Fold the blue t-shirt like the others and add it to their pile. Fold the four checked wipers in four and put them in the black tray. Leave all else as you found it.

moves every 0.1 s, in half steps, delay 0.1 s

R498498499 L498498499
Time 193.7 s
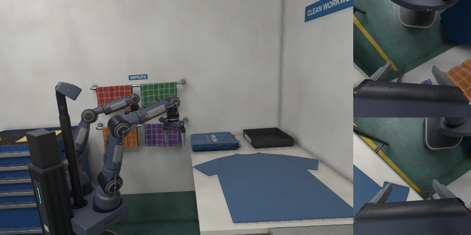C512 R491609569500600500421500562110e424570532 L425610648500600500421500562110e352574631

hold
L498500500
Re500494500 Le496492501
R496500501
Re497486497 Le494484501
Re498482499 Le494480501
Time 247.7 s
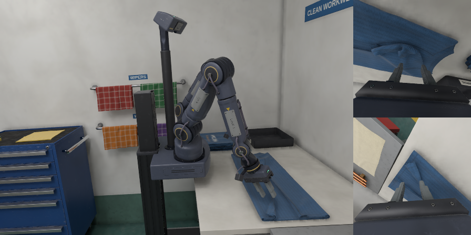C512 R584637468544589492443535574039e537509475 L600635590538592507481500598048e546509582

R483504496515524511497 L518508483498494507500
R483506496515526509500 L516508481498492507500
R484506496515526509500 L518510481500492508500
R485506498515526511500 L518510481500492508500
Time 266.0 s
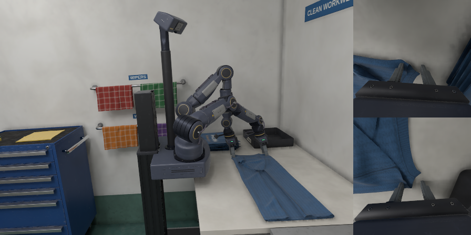C512 R636654618526596494502506600045e566559580 L583654618514599494502506600046e573518623

R498452499 L498452499
R499444494 L498446492
R498450484 L499452488
R498454469 L498456478
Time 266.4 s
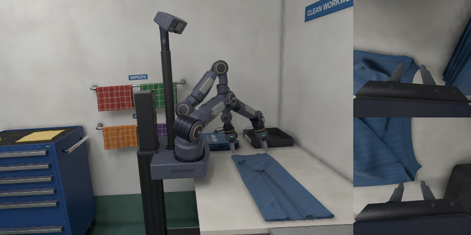C512 R636644616526596494502505600045e565551579 L583644618514599494502506600045e563508625

R497460457 L496460470
R497464441 L497464457
R496472435 L497472455
R497482457 L498484469
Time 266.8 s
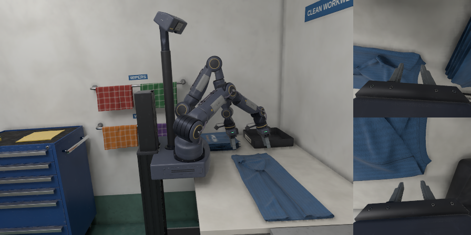C512 R636637605526596494502505600045e564539573 L583636610514599495502505600045e555503620

R498494484
hold
hold
B500499500
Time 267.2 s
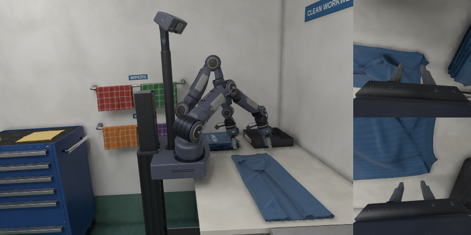C512 R636636603526596494502505600045e564537573 L583636609514599495502505600045e554502620

B501491500
R498498499 B501476500
B502461501
B503451501
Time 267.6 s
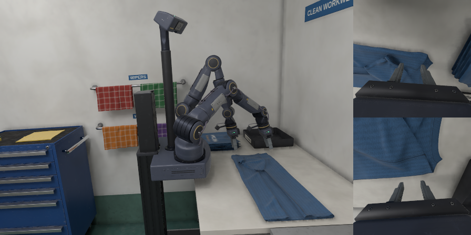C512 R636636598526596494502506600045e564537568 L583636603514599494502506600045e555502615

B503447501
B503450501
B502460500
B501474500
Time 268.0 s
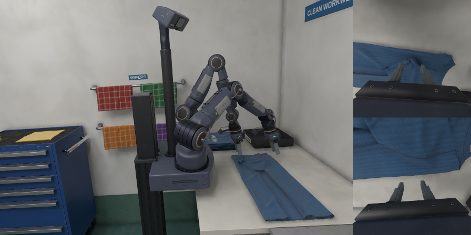C512 R637636573526596494502505600045e565537543 L584636578514599495501505600045e555502590

hold
hold
hold
hold
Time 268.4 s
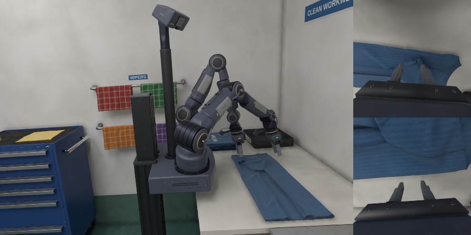C512 R637636572526596494502505600045e565537541 L584636577514599495501505600045e555502587

hold
R493496456 L497496457
R489494418502500501500 L496494419502500500500
R486492398503500503500 L494494398
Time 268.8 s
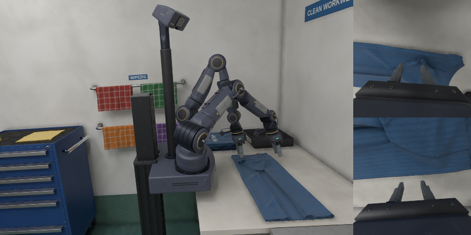C512 R636636563525597495502505600045e565532536 L584635568514599495501505600045e554502580

R487492402503500503500 L495494400502500500500
R488494406501500504500 L494496404502500500500
R488496404501500504500 L496496404
R488496404501500504500 L495496402502500500500
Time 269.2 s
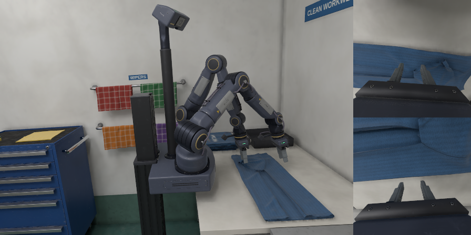C512 R634635543523597497502503600045e567524524 L583635547514599497501503600045e549504563

R490496405501500504500 L496496404
R490498405 L496498404
R491498407503500503500 L496498406500502500500
R491498409 L494498406502502500500
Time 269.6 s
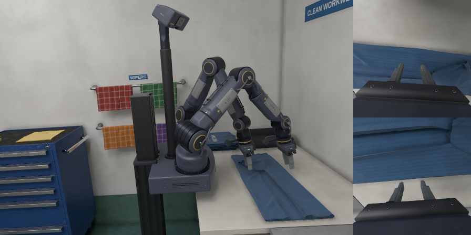C512 R632634522521598498501502600045e569519510 L583634527514599498502502600045e544507549

R493498409501502504500 L496498406
R493498409501502504500 L496500406502500500500
R493498409 L497500408
R494500411502500501500 L494500406
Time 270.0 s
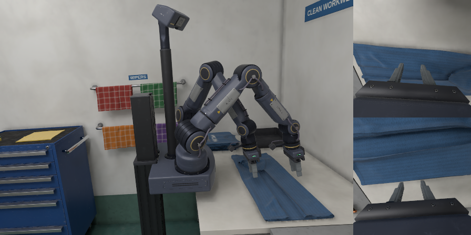C512 R631634502518598499502500600045e571516495 L582634506514599500502500600045e539513538

R495502415503500503500 L495500408502500500500
R495506415503500503500 L497506410
R496512412 L497514410502500500500
R497520416502500501500 L498520412502500500500
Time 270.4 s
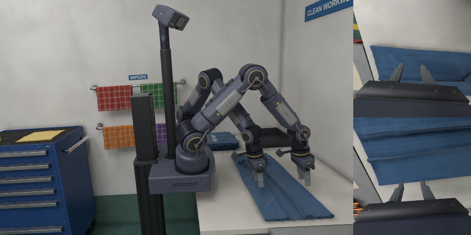C512 R631636483517599501502498600045e571517480 L582636486514599502502498600045e537523527

R497526418502500501500 L498526412502500500500
R497530416502500501500 L500532411502500500500
R496532419502500501500 L500534413502500500500
R496534419502500501500 L500536413502500500500
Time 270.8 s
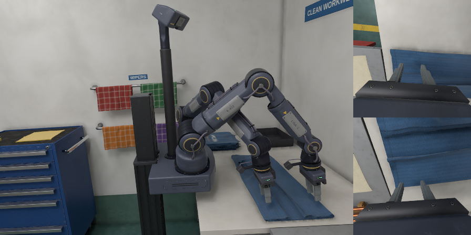C512 R630643465515599504502496600045e573523467 L582643467514599505502495600045e537540517

R497534424502500501500 L500534419
R497520455502500501500 L500520452500502500500
L498504484
R499498502 L498496500
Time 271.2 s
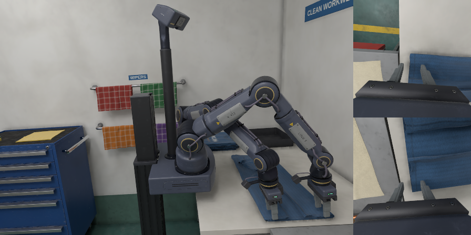C512 R630648454514599506502494600045e573528459 L583648455514599506502494600045e539553513

hold
hold
hold
R497498505 L499498504
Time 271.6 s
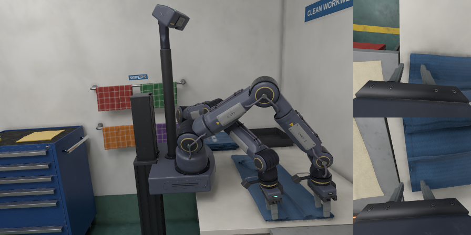C512 R630648454514599505502494600045e573528458 L583648455514599505502494600045e539553513

hold
L499498504
R499498502
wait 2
R503506503 L499506502
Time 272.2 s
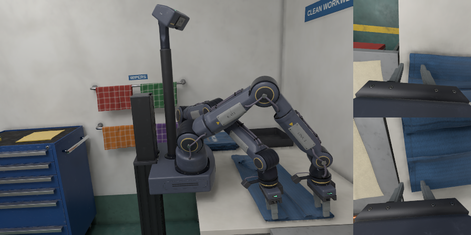C512 R630648455514599505502494600045e573528459 L583648456514599505502494600045e539553513

R505516505 L499516504
R508520506 L501522504
R508518506 L501518504498498499500
R503510505 L499510502
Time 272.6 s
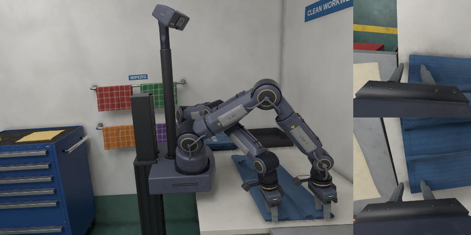C512 R632652456514599505502494600045e576532459 L583652456514599505502495600045e539555512

hold
R499498502
hold
hold
hold
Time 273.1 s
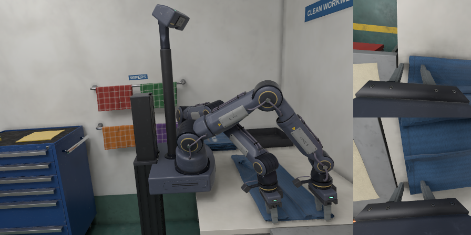C512 R632652456514599505502494600045e576532459 L583652456514599505501495600045e539555512

R498500500 L499500502
R498502500 L499502502
R499504502 L500504502
R499504502 L500504502
R499504502 L499506502
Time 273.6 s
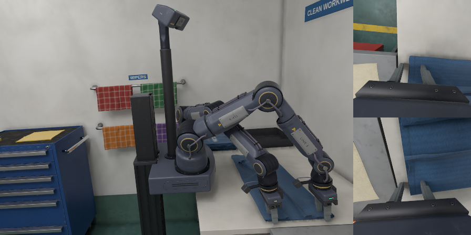C512 R632654456514599505502494600045e577533459 L583653456514599505501495600045e540556512

R499502502 L499506502
R500502502 L499504502
R500504502 L500504502
R499504502 L500506502
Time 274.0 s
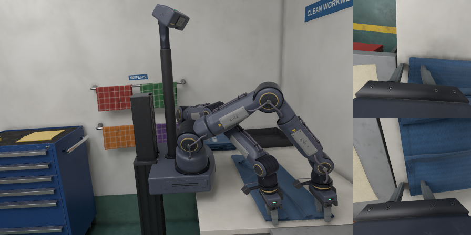C512 R633655456514599505502494600045e577534459 L583655456514599505501495600046e540557512

R499504502
L499504504
L499504504500500500500
R499504502498500500494 L499504504500500500493
R500504506 L500504506
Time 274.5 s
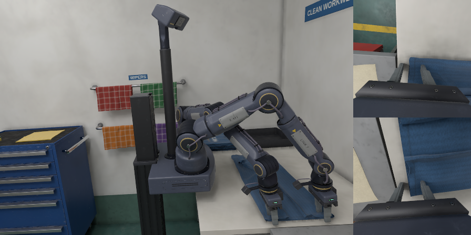C512 R632655456514599506502494600045e577534459 L583655456514599505501495600045e540558512

R500502508498500500487 L501504510500500500487
R498502507 L498504509
R497504505500500500493 L498504509500500500493
R498504507 L499504511
